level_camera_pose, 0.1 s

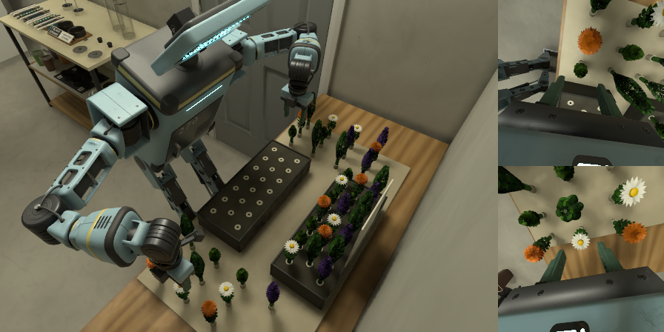R -194 844 360, -1 100 1, 80 1 -60, 60. L 168 845 1008, 0 100 1, 79 1 -61, 60. Base. Camera 1014, -1 75 67, 100 1 0
R451711340499600501580501440060 L542711502500600501579501439060 B500500500

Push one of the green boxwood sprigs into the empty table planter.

R451720340499600501580501440060 L542721502500600500580500439060
